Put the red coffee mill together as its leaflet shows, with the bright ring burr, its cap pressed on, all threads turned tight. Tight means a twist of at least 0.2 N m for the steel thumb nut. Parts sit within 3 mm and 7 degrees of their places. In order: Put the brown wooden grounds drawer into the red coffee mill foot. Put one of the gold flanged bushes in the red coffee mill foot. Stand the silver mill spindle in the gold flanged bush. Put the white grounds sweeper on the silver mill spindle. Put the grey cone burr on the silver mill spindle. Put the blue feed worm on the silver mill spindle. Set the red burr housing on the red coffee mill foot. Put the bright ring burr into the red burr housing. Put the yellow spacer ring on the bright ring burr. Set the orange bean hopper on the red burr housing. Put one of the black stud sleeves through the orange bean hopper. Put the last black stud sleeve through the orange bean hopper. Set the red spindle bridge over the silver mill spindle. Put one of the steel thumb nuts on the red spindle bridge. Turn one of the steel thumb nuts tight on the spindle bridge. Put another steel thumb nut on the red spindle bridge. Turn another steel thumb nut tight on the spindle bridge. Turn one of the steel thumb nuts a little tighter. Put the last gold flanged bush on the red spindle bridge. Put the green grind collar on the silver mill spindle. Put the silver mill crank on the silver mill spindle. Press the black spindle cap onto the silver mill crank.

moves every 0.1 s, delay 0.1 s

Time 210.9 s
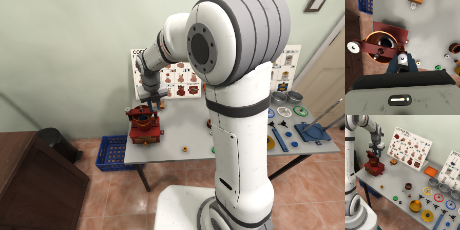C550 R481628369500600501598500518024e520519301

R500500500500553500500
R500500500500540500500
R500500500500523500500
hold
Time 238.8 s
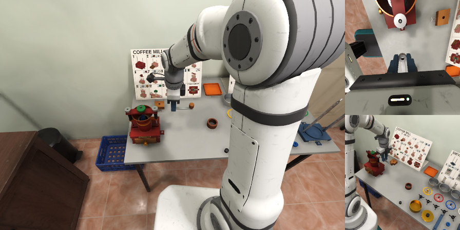C550 R494620368499600501500499600021e527515295

R445481500500497501500
R448483501500497501500
R454484501500497501500
R464488500500497500500
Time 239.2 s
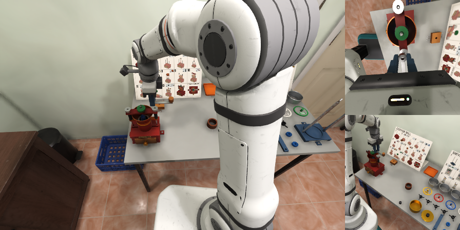C550 R473613368499600501495499600021e520517297

R475492500
R487496500
hold
hold
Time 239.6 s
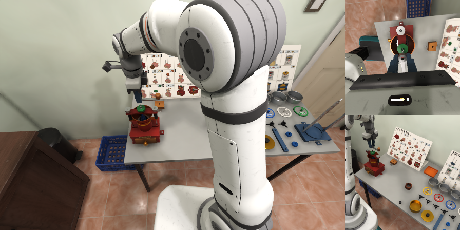C550 R466611367499600501494499600021e517518298

hold
R500499500
R500501500
R500509500
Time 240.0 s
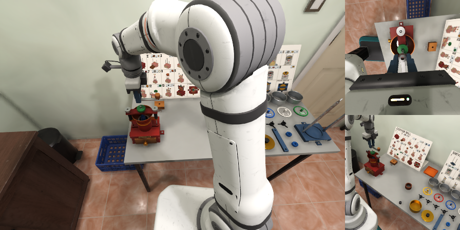C550 R466611367499600501494499600021e517518298

R500517500
R500521500
R500520500
R500516500
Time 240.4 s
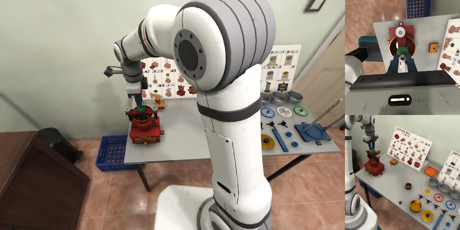C550 R466619368499600501494499600021e515520300

R500512500
R500510500
R500510500
R500507500
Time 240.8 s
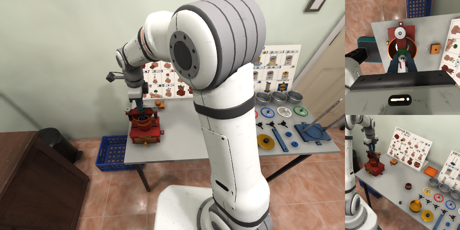C550 R466624368499600501494499600021e514521302

hold
hold
R500501500500500500511
hold
hold
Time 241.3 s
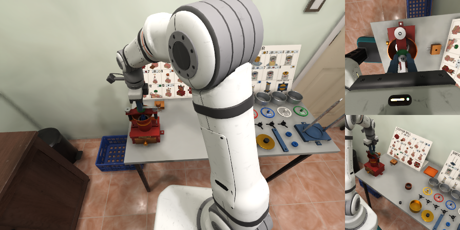C550 R466624368499600501494499600024e514521302

hold
hold
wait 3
R506493499500503500500
R512484497500505500500
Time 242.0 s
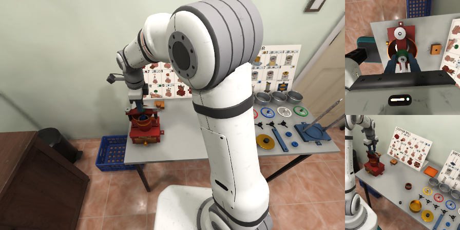C550 R466624368499600501494499600032e514520301

R522474494500509500500
R529468492500513500500
R538467490500517500500
R546472488500520500500
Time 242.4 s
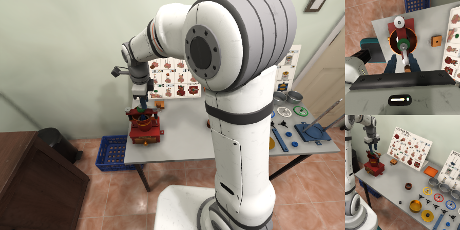C550 R475613365499600501508499600032e523515293

R552483487500522500500
R554496486499523499500
R553510486499523499500
R551521487500523499500
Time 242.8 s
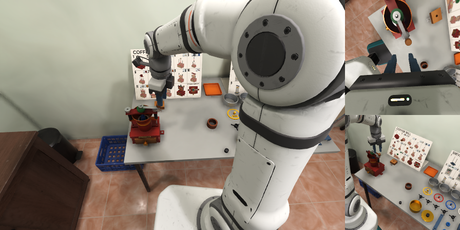C550 R496608360499600501538500592032e533511283

R548530488500521500500
R545535489500520500500
R544537489500519499500
R543537489500519499500
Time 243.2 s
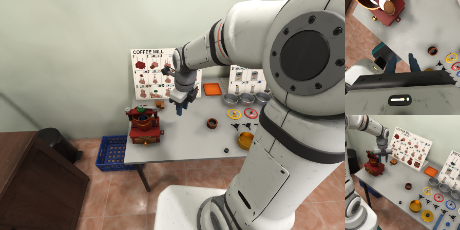C550 R517623355499600501566500575032e537511281

R543537488500518499500
R543537489500519500500
R543537489500519499500
R543537489500519499500
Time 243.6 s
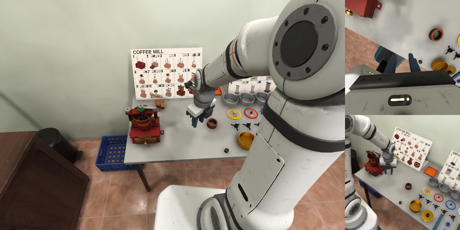C550 R533636351499600501582500558032e540512287

R543537489500518499500
R543537489500518500500
R543537489500519500500
R542537489500519499500
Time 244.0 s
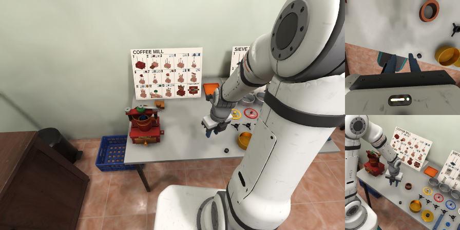C550 R550651347499600501594500535032e546515299

R540534490500517499500
R535530491500515499500
R527523493500512499500
R518516496500508499500
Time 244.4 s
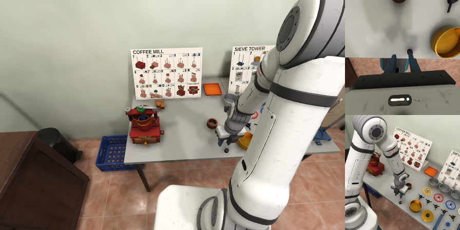C550 R565665343500600501599500512032e556521309

R510508498500504500500
R505503499
hold
R500500500
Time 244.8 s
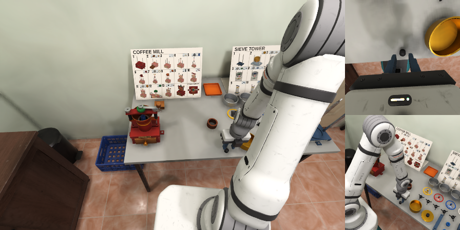C550 R569668342500600501600500507032e558523311

hold
hold
R500508500
R500516500
R500520500
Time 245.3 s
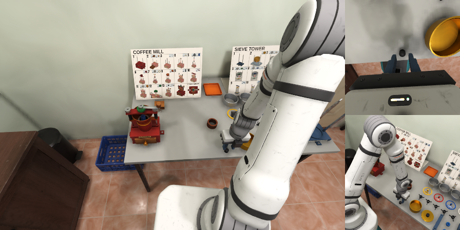C550 R569671343500600501600500507032e559525315

R500517500
R499511499
hold
R500501500
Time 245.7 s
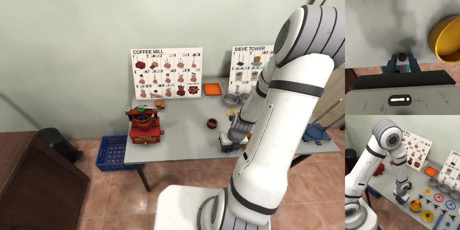C550 R569676342500600501600500507032e561528319

R500500500500501500500
R500500500500501500478
hold
hold
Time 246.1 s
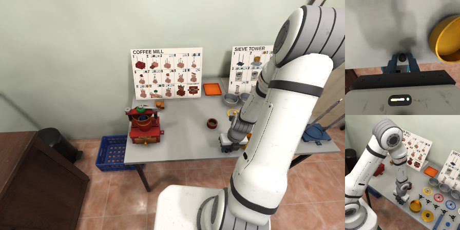C550 R569676343500600501600500506020e561528319

hold
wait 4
R495492501
R490482503
R482470505
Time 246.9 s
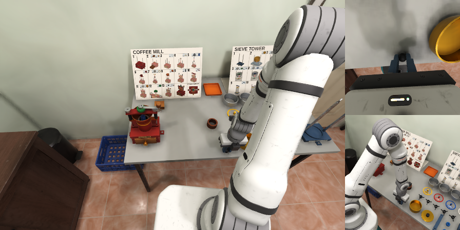C550 R567673343500600501600500506019e559526316

R477461506
R472454507
R470451507
R469450508
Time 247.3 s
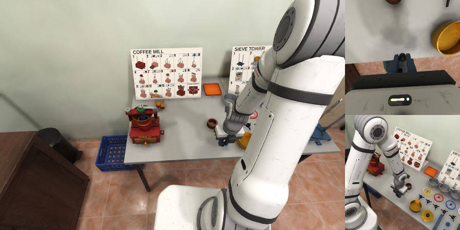C550 R558658345500600501600499506019e548516300

R469450508
R469450508
R468451508
R466452509
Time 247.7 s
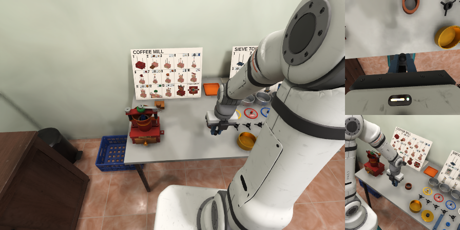C550 R546638348500600501600500506019e542511283

R463455510
R459459511
R456464512
R451470513
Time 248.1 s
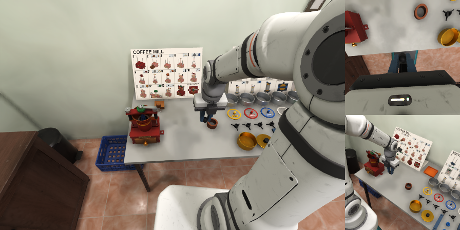C550 R528618352500600501600500506019e540509275

R448476514
R445483514
R444489515
R443496515
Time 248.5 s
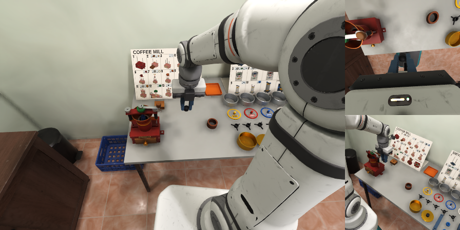C550 R506610357500600501600500506019e536510280

R442500515
R442503516
R443503515
R447504514
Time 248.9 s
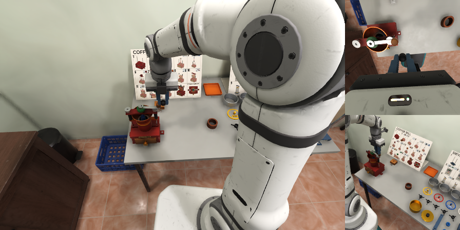C550 R483610363500600501600500506019e526514290

R452503513
R463503510
R475502507
R487501504
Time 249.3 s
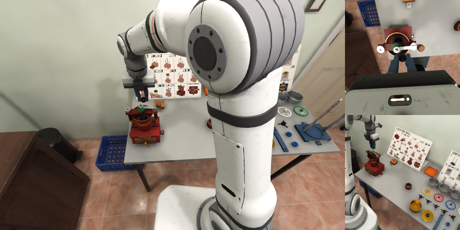C550 R467611367500600501600500506019e518518297

R495500502
hold
hold
R500507500
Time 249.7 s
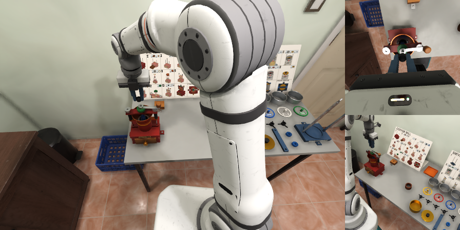C550 R466611368499600501600501506019e517518298

R500515500
R500517500
R501514500
R501511499
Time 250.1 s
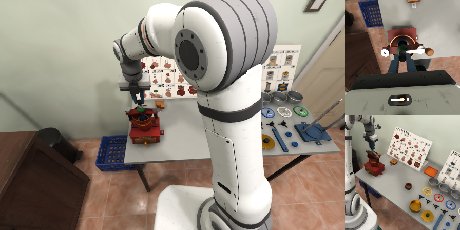C550 R466617368499600501600501506019e515519299

R500509500
hold
R500501500
hold
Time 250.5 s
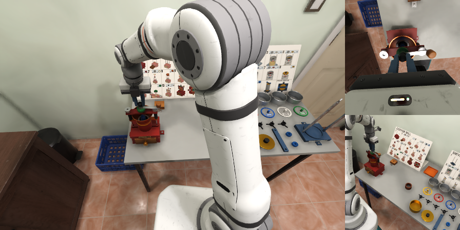C550 R466619368499600501600501506019e515520300

hold
R500503500
R500506500
R500507500
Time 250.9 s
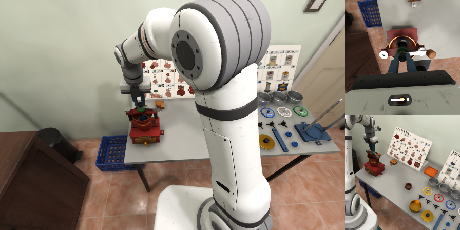C550 R466619368499600501600501506019e515520301

R500510500
R500512500
R500515500
R500515500499499500500
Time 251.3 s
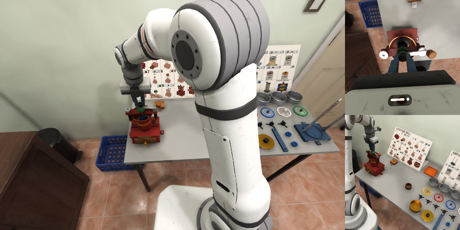C550 R465620368499600502600501506020e514520301

hold
hold
R500508500
R500503500
R500499500
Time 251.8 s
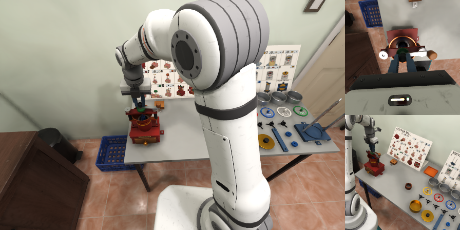C550 R466620368498600501600501507019e515520301

R500496500
R500495500
hold
hold
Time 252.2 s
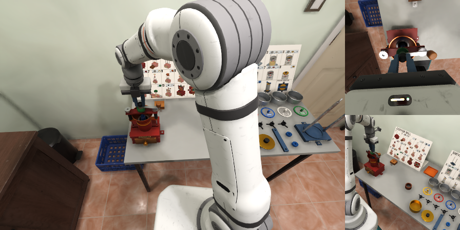C550 R466619368499600501600501507019e515520300

hold
R500500500
R500503500
hold
hold
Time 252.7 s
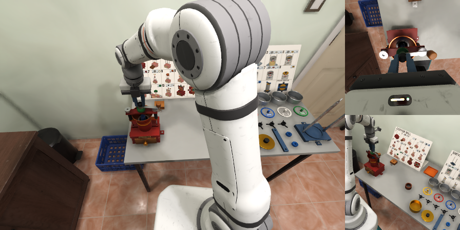C550 R466620368499600501600501507019e515520300

hold
R500500499500500500511
hold
hold
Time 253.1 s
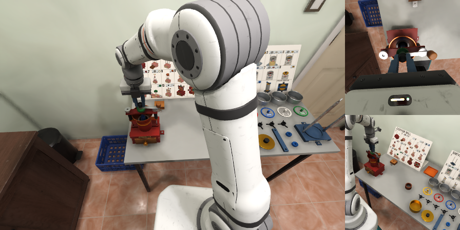C550 R466620368499600501600501507027e515520300

hold
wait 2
R500491500
R501481500
R503469496
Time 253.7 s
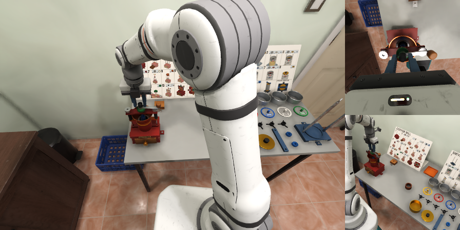C550 R466618368499600501600501507030e516519299

R507464490
R511464482
R515469476
R514478477
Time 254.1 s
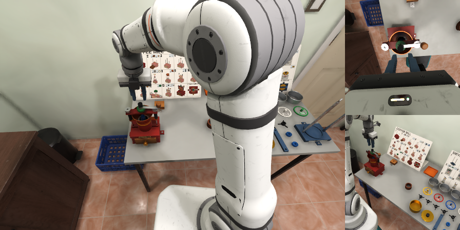C550 R470603361498600501600502507030e522514290

R510485484
R505493492
R502497497
R501499499
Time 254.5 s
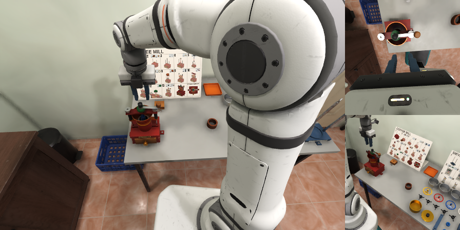C550 R473599357499600501600501507030e526513285

hold
hold
hold
hold
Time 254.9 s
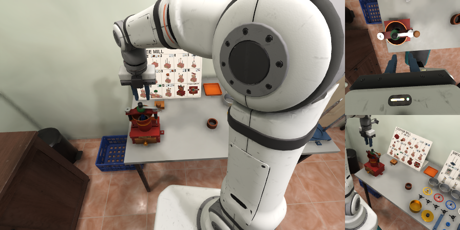C550 R473599357499600501600501507030e526513285

hold
hold
hold
hold
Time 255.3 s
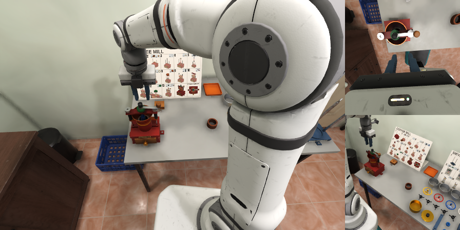C550 R473599357499600501600501507030e526513285

done
